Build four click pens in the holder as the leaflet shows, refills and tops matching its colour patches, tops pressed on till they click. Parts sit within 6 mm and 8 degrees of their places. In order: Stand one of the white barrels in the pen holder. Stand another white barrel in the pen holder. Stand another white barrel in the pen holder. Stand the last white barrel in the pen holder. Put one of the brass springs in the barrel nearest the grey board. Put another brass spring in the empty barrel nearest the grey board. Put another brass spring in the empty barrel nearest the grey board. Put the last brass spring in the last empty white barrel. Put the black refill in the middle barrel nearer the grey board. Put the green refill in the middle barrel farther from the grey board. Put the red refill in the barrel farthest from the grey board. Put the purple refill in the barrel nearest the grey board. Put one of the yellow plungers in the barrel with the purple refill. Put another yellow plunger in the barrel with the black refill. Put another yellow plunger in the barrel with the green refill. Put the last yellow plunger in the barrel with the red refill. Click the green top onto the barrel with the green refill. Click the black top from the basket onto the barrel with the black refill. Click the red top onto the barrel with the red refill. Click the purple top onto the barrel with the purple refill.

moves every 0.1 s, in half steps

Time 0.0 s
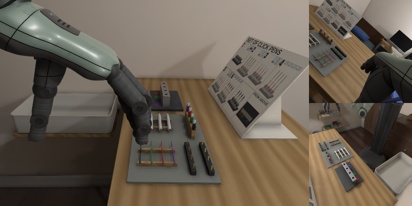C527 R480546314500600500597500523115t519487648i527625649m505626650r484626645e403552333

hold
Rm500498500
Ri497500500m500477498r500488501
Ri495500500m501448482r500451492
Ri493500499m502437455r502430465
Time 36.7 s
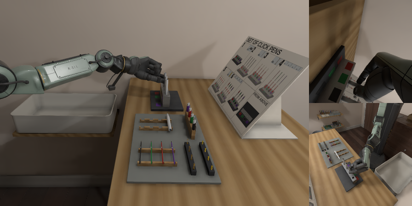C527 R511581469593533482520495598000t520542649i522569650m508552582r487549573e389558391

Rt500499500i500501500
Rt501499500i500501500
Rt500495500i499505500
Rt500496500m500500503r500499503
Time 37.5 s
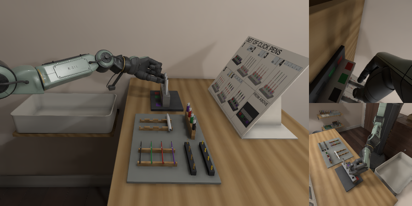C527 R511581469593533482520495598007t520537649i521575650m508553586r487549578e389558391

R489498501
R470492504m500500502
R461486500504502501500
R461476490509506506500
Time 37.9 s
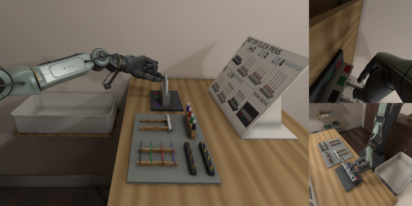C527 R506580469592534482521494598007t520537648i521575650m508553589r487548579e386560390

R469482475515512512500
R483492462523516516500
R493502455526518519500
R496506453525518521500
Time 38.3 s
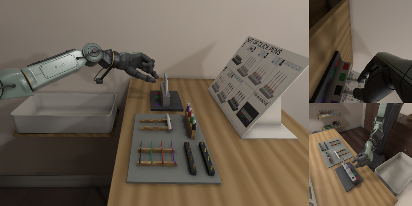C527 R501578462585548479532483593007t520537648i521575650m508553589r487548579e382562386

R494508453523518521500
R494506451524520519500
R496506451526520519500
R500504452526518519500
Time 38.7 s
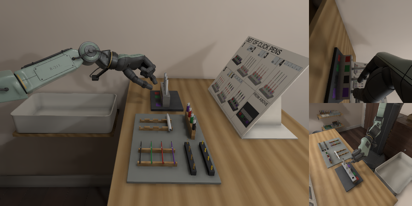C527 R499580451574564479548471583007t520537648i521575650m508553589r487548579e379563381

R502506453524518519500
R503506451523518521500
R506504454525518521500
R510504453526518519500
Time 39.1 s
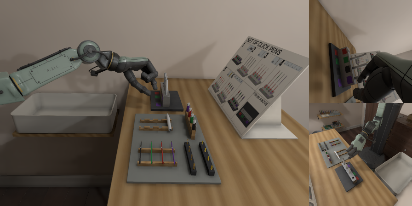C527 R499582441560578485563465569007t520537648i521575650m508553589r487548579e379564378

R513504452524518519500
R513502452523518521500
R516502455526518519500
R520502456526518519500
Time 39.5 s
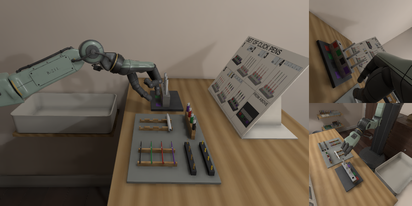C527 R501583431546588494577463552007t520537648i521575650m508553589r487548579e380564375

R523502454523518521500
R525500453524518519500
R525502453526518519500
R527502453525518521500
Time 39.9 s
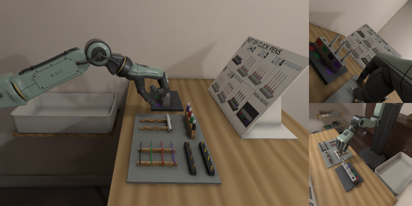C527 R506584421532594507588468534007t520537648i521575650m508553589r487548579e385563373

R529500454526518519500
R529502454524518519500
R527504453524518519500
R527506453526518519500
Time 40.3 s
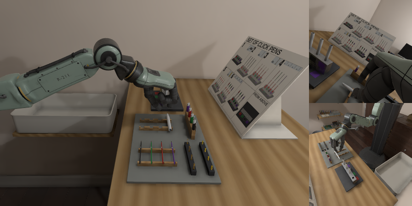C527 R512585412520596522596476516007t520537648i521575650m508553589r487548579e392561371

R524512457522516518500
R519516466517514513500
R511516480510510509500
R504508493
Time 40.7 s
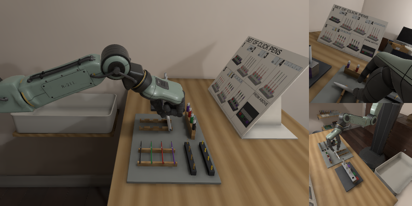C527 R515588405512593534599486504007t520537648i521575650m508553589r487548579e396560368

R501500498500500500500
hold
hold
R502516501t499502500i500498500
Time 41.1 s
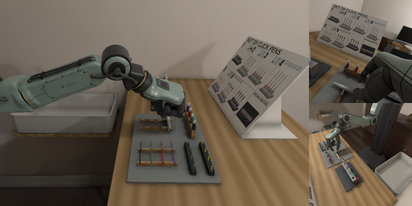C527 R515588405512593534599486504007t520537648i521575650m508553589r487548579e396560368

R501532502501498498500t500503499i500496499m500500499r500500499
R501536502t499500500i500499500m499500500r500500501
R500530500i500499500r500500501
R501524498t500503500i500496499m500500498r500500498
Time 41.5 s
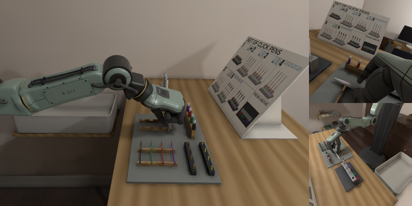C527 R516595405512593534599485505005t519539648i521573650m508553589r487548580e395560368

R501522498t500501500i500501500m500500501r500500499
R500514500t500502500i500498500m500499500
Rt500499501i500502501m500500502r500500501
Rr500500501
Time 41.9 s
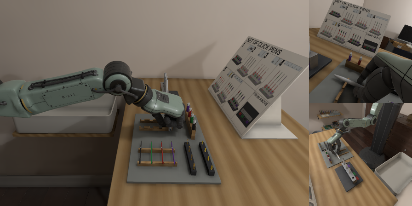C527 R516598405512593534599485504002t520541648i521571650m508552589r487548579e395560368

Rt499498501i500502500
Rt499500500i500498500
Rt499504500i500495500
Rt499505500
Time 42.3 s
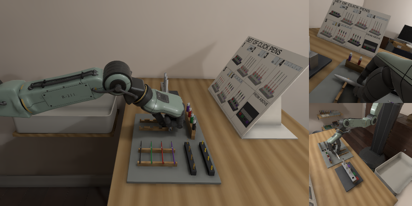C527 R516598405512593534599485504002t520541649i521571650m508553590r487548580e395560368

Ri500495500
Rt500503499i501497499m500500499
Rt500505498i501494498m500500496r500500497
R500500500r500500496
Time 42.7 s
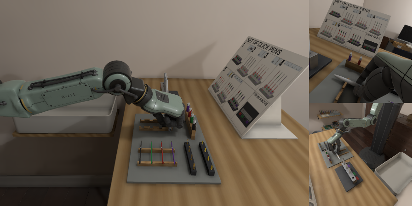C527 R516597405512593534599485504000t520542649i522568651m508553589r487548579e395560368

R500492500t500507498i501494498m500500496
R502482501t500506499i501495499m500500496r500500497
R502470501t500505499m500500496r500501497
R500462500
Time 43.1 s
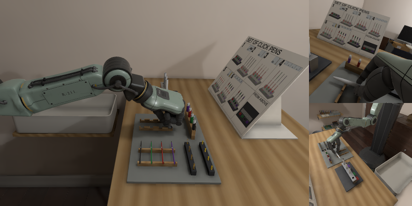C527 R516594405512593534599485504000t520543649i522568651m508553583r487549574e395560368

R500460500
R500462500
R500476500
hold
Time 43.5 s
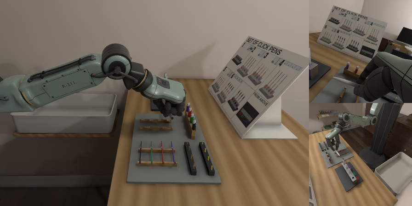C527 R516586405513593534599485504000t520543649i522568651m508553582r487549573e396560368

R500500500
hold
R499498502500498500500
R495490517493494494500
R488480536485490488500
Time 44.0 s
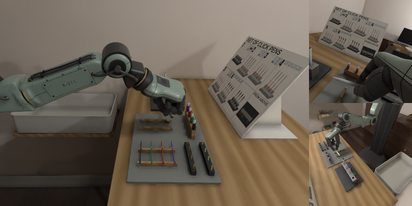C527 R516586406513594532598483507000t520543649i522568651m508553582r487549573e396560369

R484472552479486484500
R483468557476482481500
R482468559474482481500
R483470557474482481500
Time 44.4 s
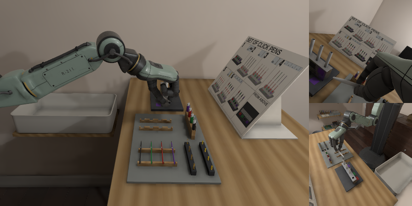C527 R512579418523596518594473522000t520543649i522568651m508553582r487549573e394560373

R481470557476482481500
R480470559476482481500
R482470559476482481500
R483468557477482479500
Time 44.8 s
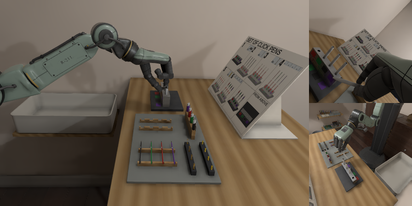C527 R509572430536593503585466541000t520543649i522568651m508553582r487549573e392560378

R481470557477482479500t502505498
R481472557476482481500
R483470557476482481500
R483470557474482481500
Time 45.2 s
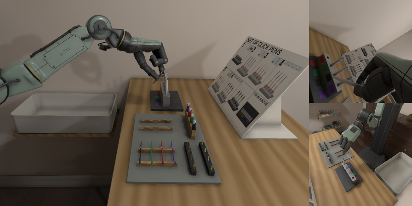C527 R506565442550586492573463558000t521543648i522568651m508553582r487549573e390560383

R483472557474482481500
R485474556477482479500
R486478552477482479500
R488480553476482481500
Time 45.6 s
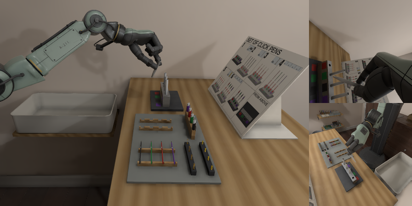C527 R503559454564575484558466574000t521543648i522568651m508553582r487549573e390559389

R490484553476482481500
R492486552476482481500
R497492549476482481500
R502498548477482479500
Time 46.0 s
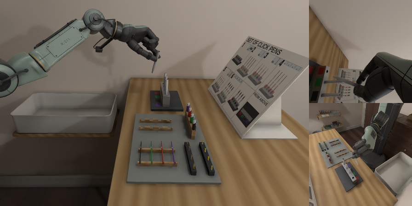C527 R502556465576561480543474587000t521543648i522568651m508553582r487549573e390557393

R508508546475482479500
R517518544474482481500
R527534540476482481500
R530546535478482482500i501494498
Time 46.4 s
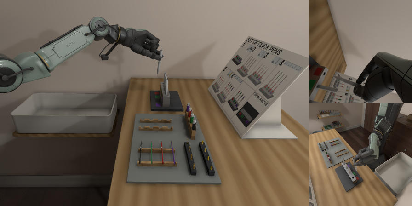C527 R506559475587545480528487595000t521543648i522568651m508553582r487549573e391555397

R524550525485486486500t501506499i501493498m500500499r500501499
R515546514492490492500
R505528505m500500499
R502508501498498499500i500495498r500500499
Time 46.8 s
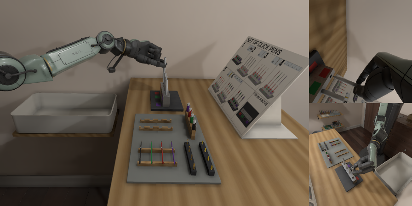C527 R510567479592537483520494598000t521543649i522568651m508553581r487550572e393555398

Rt500505499
Rm500500501r500500501
R500502500
R501508498499500498500
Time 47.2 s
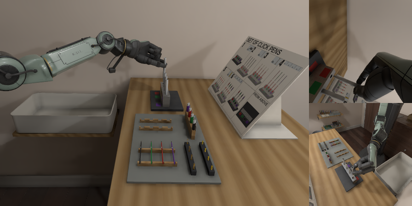C527 R510568479592537483520494598000t520543649i522568650m508553582r487550573e393554398

R502514499497500495500
R500516500
R500520500
R500530500
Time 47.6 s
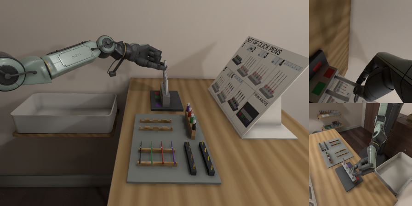C527 R510571479592534483520495598000t520543649i522568650m508553582r487550573e393555398

R500538500
R500536500
R500530500
R498522499
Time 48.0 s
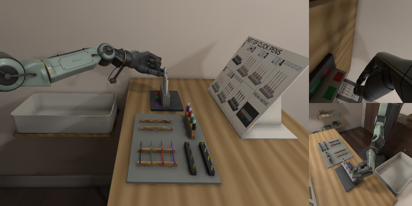C527 R511578479592534483520495598000t520543649i522568650m508553582r487550573e392555398

R499516498
hold
R500502500
R500500500
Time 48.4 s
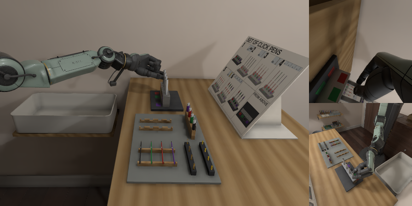C527 R510581479592534483520495598000t520543649i522568650m508553582r487550573e392555398

hold
Rt501504499i500497499
Rt500501500i500499500
Rt500499500i500501500
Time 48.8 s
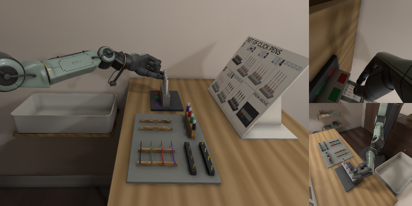C527 R510581479592534483520495598000t520542649i522568651m508553582r487550573e392555398

hold
Rt500499500
Rt500499500i500501500
Rt500497500i499503500
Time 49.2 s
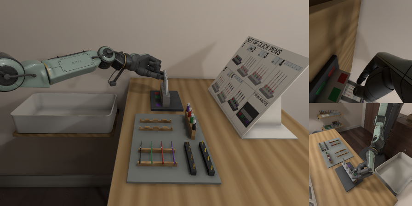C527 R510581479592534483520495598001t520541649i522569650m508553582r487550573e392555398

Rt500495500i499506500m500500502r500499502
Rt500497500m500500503r500499504
Rr500499505
Rt500500499i500501500m500500503r500499504
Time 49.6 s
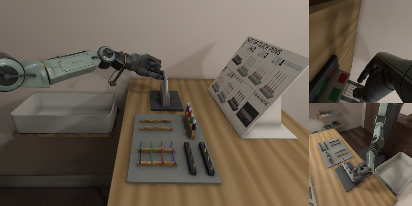C527 R510581479592534483520495598008t520537649i521575650m508553585r487549577e392555398

Rm500500503
R498500501
R482496504m500500502r500500501
R468488504m500500502
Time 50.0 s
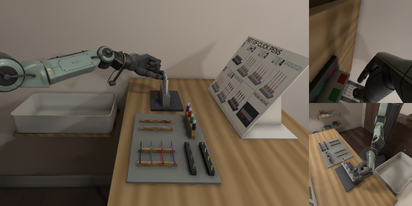C527 R509580479592534483520495598008t520537648i521575650m508553588r487548579e391555397

R463470500
R469454492
R482452481498502499500
R498458477
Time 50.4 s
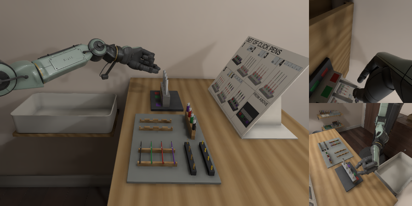C527 R502573478592534483520495598008t520537648i521575650m508553589r487548580e387558395

R502476484
hold
hold
hold
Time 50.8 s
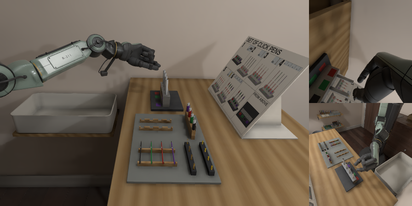C527 R502569475592534482520496598008t520537648i521575650m508553589r487548580e387558394

Rt500499501i500503501
Rt499489502i498515502
Rt499471503i498532502
Rt500459500i499539499
